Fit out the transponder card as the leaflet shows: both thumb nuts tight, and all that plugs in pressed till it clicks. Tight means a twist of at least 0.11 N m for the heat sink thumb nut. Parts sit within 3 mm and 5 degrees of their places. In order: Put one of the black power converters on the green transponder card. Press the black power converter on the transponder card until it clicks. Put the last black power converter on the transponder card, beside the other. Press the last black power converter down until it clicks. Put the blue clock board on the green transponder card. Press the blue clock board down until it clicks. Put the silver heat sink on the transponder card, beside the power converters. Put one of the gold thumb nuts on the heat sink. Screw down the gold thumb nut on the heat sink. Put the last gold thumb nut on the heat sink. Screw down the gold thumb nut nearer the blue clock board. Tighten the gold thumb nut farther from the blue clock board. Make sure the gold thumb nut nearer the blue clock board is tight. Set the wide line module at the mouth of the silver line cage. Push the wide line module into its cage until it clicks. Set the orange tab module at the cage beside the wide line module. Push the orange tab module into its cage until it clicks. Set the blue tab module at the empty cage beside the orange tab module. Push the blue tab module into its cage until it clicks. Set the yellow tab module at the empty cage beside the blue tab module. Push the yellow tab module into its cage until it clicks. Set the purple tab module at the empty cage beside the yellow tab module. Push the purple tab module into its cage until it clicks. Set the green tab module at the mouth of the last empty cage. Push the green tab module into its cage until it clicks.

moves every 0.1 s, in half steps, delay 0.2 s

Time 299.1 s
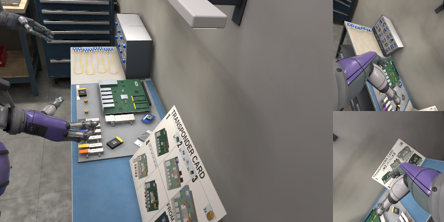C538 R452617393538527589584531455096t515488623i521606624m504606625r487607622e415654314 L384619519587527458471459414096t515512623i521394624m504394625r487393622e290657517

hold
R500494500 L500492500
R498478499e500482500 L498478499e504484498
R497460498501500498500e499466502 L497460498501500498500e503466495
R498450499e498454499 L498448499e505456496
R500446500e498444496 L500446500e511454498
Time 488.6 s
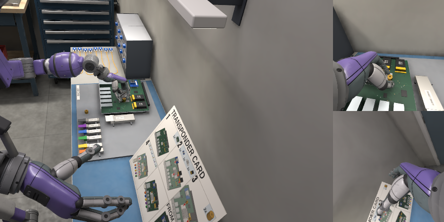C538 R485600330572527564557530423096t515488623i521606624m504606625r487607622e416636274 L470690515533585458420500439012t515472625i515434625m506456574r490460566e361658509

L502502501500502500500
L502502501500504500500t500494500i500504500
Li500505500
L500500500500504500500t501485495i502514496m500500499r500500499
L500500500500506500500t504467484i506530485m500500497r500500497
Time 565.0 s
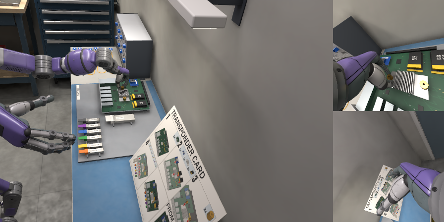C538 R451600366572527564557530424096t515488623i521606624m504606625r487607622e383636311 L466689539501600500445501416010t515471624i515436626m507456571r490460564e378661521

Lt500498500i500503500m500500501r500500501
Lt501495499i501506498
L500502500500502500500t503476492i504524491m500500499r500500499
L499502502500504500500t506458478i509540476m500500497r500500497
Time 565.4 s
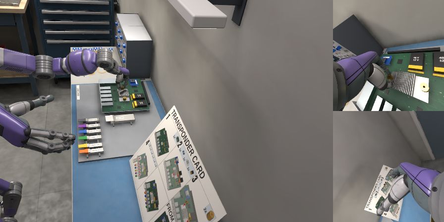C538 R451600366572527564557530424096t515488623i521606624m504606625r487607622e383636311 L465689539500600501446501416009t515470624i515437626m506457574r490460566e379661521

L500500500500508500500t509449462i512549459
L500500500499540502500t509450463i512548460m500500497r500500497
L500500500499580502500t508453466i512547463m500500497r500500497
L500498503498600499500t508456469i512548464m500500497
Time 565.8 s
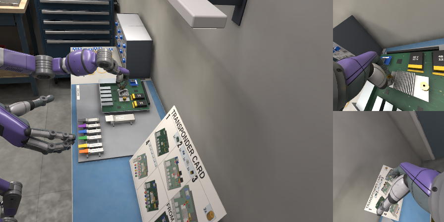C538 R451600366572527564557530424096t515488623i521606624m504606625r487607622e383636311 L465690539500600501440500420000t515463622i516440624m506456571r490460563e376662523

L503498502498606499500t507457471m500500497r500500497
L504498501498608499500t507459473i512548466m500500497
L504498501498604499500t506462476i511546470m500500497r500499497
L504498501498598499500t505464479i510544473m500500497
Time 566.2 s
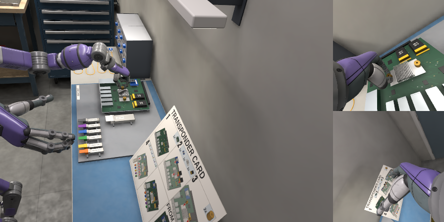C538 R451599367572526564557530424096t515488623i521606624m504606625r487607622e383636311 L465690539499600501402499482000t516461622i516439624m506456567r490460560e370659530

L506498499498592499500t504465480i509542475r500499498
L505498496498576499500t504467481i509541476m500499498r500499499
L503498495498542499500t504468482i508538478
Lt504469484i507535482m500499499r500499499
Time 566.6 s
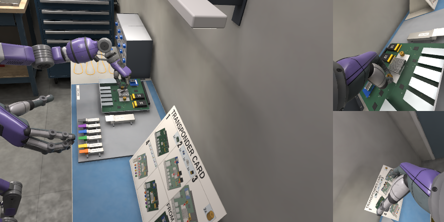C538 R451600366572527564557530424096t515488623i521606624m504606625r487607622e383636311 L465690539499600500413499550000t516463622i516440624m506456564r490459557e380649528

Lt503471486i506532484r500499499
Lt503473487i506530485
Lt502482493i503519492
L501500498500498500500t501496499i500503499
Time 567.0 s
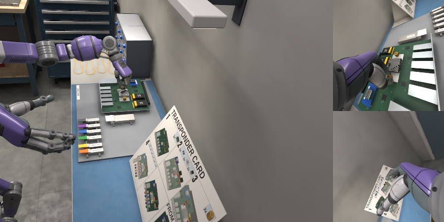C538 R451600367572527564557530424096t515488623i521606624m504606625r487607622e383636311 L465690539500600500419500559001t514465623i516442624m506455563r490457556e381647527

L500500500500484500500t501500500i500498500r500501501
L500500500500452500500t501500499i500497500
L500500500500424500500t501500499i500497500
L500500500500408500500
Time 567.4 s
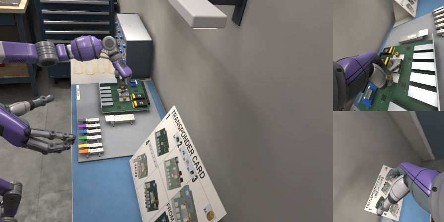C538 R451600366572527564557530424096t515488623i521606624m504606625r487607622e383636311 L466690539500600500414500551004t514467623i516440624m506455563r490458556e377651529

L500500500500400500500t502500500
L500500500501396498500
L501500498500392497500t501501501i500499500m500501511r500502509
L501500498498390499500t501491498i501509497m500501509r500501508
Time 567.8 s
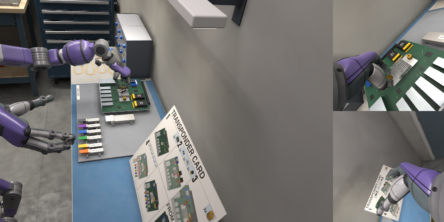C538 R451600366572527564557530424096t515488623i521606624m504606625r487607622e383636311 L465690539499600500401499484006t515467623i516437624m506455563r490458557e370659530

L500500500500394500500t500502501i500499501m500501509r500501508
L500500500502426501500t500492498i501508498m500500502r500500501
L500498500502470501500t502483494i503516494m500500497r500500497
Lt501484494i502516494m500500497r500500497
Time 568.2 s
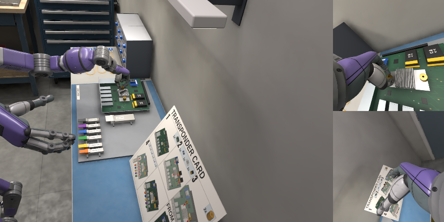C538 R451600366572527564557530424096t515488623i521606624m504606625r487607622e383636311 L465690539501600500440500420004t515467623i516438625m506457573r490460565e378661522

Lt501489497i501510497m500500497r500500497
Lt501494499i500505499m500500497r500500497
Lt501496499i500503499m500500497
L499500502t501498500i500501500m500500497r500500497
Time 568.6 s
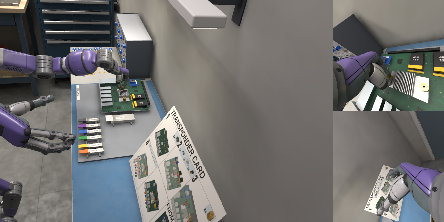C538 R451600366572527564557530424096t515488623i521606624m504606625r487607622e383636311 L466690539500600500445501416002t515465623i516440624m507457569r490460562e378661521

Lt501499500i499500500m500500497r500499498
L499500502t500499500i500499500m500499499r500498499
L499500502t499500500m500500501r500499501
Lt499499500m500500503r500500502
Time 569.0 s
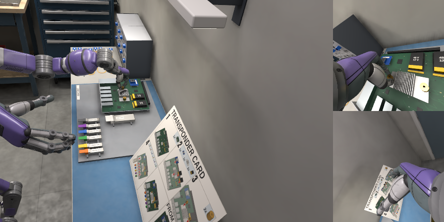C538 R451600366572527564557530424096t515488623i521606624m504606625r487607622e383636311 L465689539500600501445501416004t516467624i516439625m507456565r490459558e378661521

Lm500500503r500501503
Lt501489497i501510498m500500503
L500500500500502500500t503470486i505529487m500500501
Lt507454471i509543472m500500499r500499499
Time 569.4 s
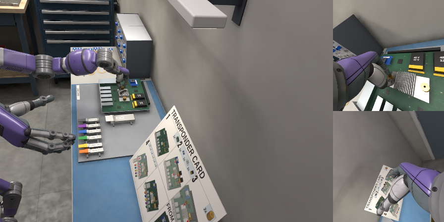C538 R451600366572527564557530424096t515488623i521606624m504606625r487607622e383636311 L465689539500600500445500416003t515466624i516439624m507456569r490459561e378661521

L501500498500504500500t508454470i510542470m500500497r500500497
L503500500500520500500t506460476i508538476r500500497
L502500501500556500500t505465481i507534481m500500497r500499497
L502500501498588499500t504472486i505528486m500500497e455492546
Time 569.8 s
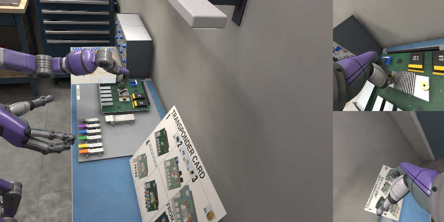C538 R451600366572527564557530424096t515488623i521606624m504606625r487607622e383636311 L465690539500600501440500420000t515463623i516441624m507456567r490459559e377661522

L501500498497604500500t504479491i504521491r500499498
L501500498500608500500t503485495i502515495m500499498r499499498
L501500498498604499500t503491497i500510497
L501500498498602499500t503493498i498508497
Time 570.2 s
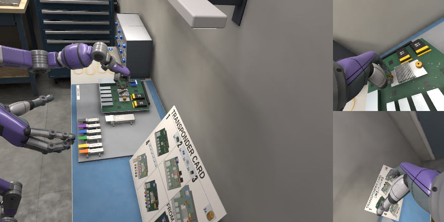C538 R451600367572527564557530424096t515488623i521606624m504606625r487607622e383637311 L465690539499600501402499480001t514464623i519441625m507456564r490457556e370658531

L501500498498594499500t502494499i500507498
L501500498500588500500t501491498i501510497
L500500497500562500500t502484494i503516494r500500501
L500500497500528500500t502482493i503517493
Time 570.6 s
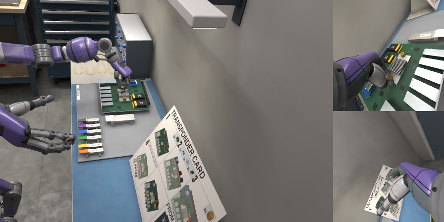C538 R451600367572527564557530424096t515488623i521606624m504606625r487607622e383636311 L466690539500600500412500548003t516466624i516440625m507455563r489457555e378650529

Lt502483494i503515494
Lt502483494
Lr500500499
Lt501492498i500507498r500500499
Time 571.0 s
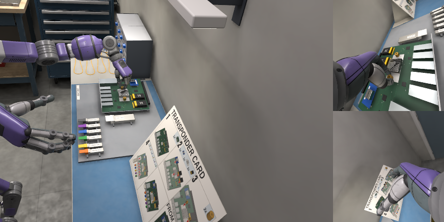C538 R451600367572527564557530424096t515488623i521606624m504606625r487607622e383636311 L466689539500600500419500559002t515465624i516441624m507455563r489457556e381646527

L500500497500496500500t501500500i499500500r500500501
L498502499502472501500t500501500i499499500r500500501
L500502500502438501500t501501500i500498500
L499502502500416500500t501501500i500498500
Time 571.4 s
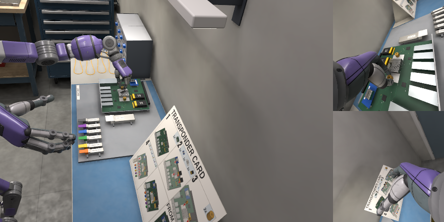C538 R451600366572527564557530424096t515488623i521606624m504606625r487607622e383636311 L466689539500600500414500552005t514467624i516440625m507455563r489457557e379649529

L499500502501404498500
L500500500501398498500
L501500498498394499500
L500500500498390499500t500502500m500500502r500501501
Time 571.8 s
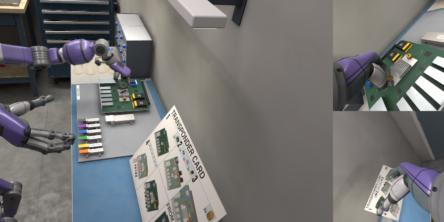C538 R451600366572527564557530424096t515488623i521606624m504606625r487607622e383636311 L465690539499600501401500487007t515468624i516438625m507455563r489457557e369657532

L500500500500390500500r500501502
L500500500502402501500
L500500500502442501500m500501503r500501503
Li500499500m500502504r501501505
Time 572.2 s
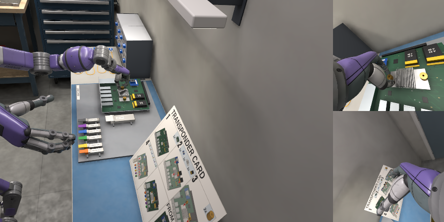C538 R451600366572527564557530424096t515488623i521606624m504606625r487607622e383636311 L465690539500600500438500421009t515470624i516438625m507455565r489458558e377660524

Lm499500503r501501505
Lt500501500i499498500m499500502r500501505
Lm500500502r500501503
Lm500500502
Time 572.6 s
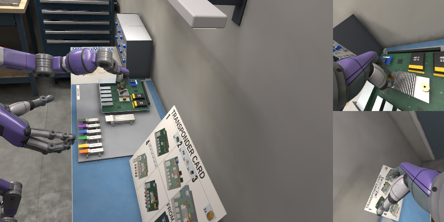C538 R451600367572527564557530424096t515488623i521606624m504606625r487607622e383636311 L465690539500600500445500416009t515470624i516436625m506456568r490459564e378660522

L501500498m500500502r500500501
L501502498m500500502
Lm500500502
Lm500500502
Lm500500502
Lt500499500i500500501m500499503
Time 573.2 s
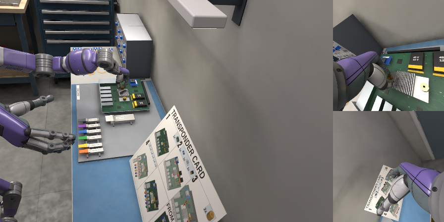C538 R451600366572527564557530424096t515488623i521606624m504606625r487607622e383636311 L466690539500600500445500416010t515471624i515435625m507457572r490460566e378660522

Lt500496500i500503500
L501498498500502500500i500504500
Lt501491498i502510497m500500499r500500499
L500498500500504500500t500501500i500501500m499500500r501500500
L499500502500534500500t501492498i501509498m500500499
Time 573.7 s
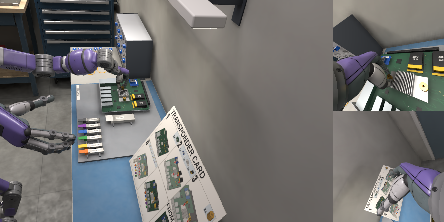C538 R451600366572527564557530424096t515488623i521606624m504606625r487607622e383636311 L466690539500600500444500417004t515466624i515439625m507456574r490460566e378660522

L500500500500572500500t503476490i504524490m500500497r500500498
L500500500500596500500t505461479i508537478r499500497
L500500500498606499500t505463480i507535479m500500497
L500500500498606499500t504468485i504531484m500500497r500500497
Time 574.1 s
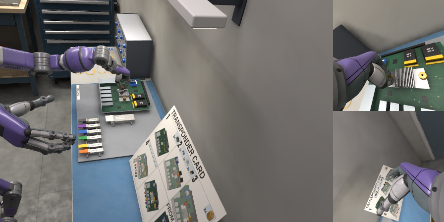C538 R451600366572527564557530424096t515488623i521606624m504606625r487607622e383637311 L466690539499600501413500450001t515464623i518441625m506456571r490460564e372660528

L500500500498606499500t504473488i504526488m500500497r500500497
L500500500498598499500t504479492i503519492m500500497
L502500501500592500500t503485495i501513495m500500497r500499497
L503500500500580500500t503489497i501509497m500500497
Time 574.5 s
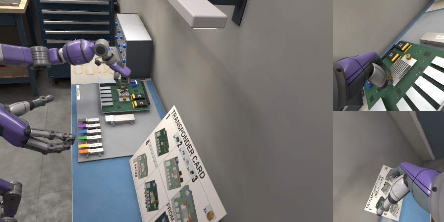C538 R451600366572526564557530424096t515488623i521606624m504606625r487607622e383637311 L465690539500600500403500525001t514465624i517441625m506456568r490460561e372654531

L501500498500548500500t501492498i501506498m500500497r500499497
Lt499494498i500504499m500500497
Lt499495498i500502499m500499499r500499499
Li500501500m500500501r500499501
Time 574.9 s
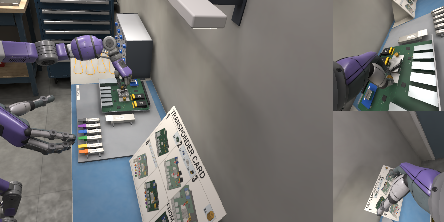C538 R451600366572527564557530424096t515488623i521606624m504606625r487607622e383636311 L466690539500600500419500559003t517467624i516441625m507456564r490458557e381646527

Lt499497499r500500501
L501500498500498500500t500499500i500501500m500501500
L500500500500490500500t500500501i500500499m500500499r500501499
L502500501500458500500t500501500i500499500
L500502503500428500500t501501500i500498500
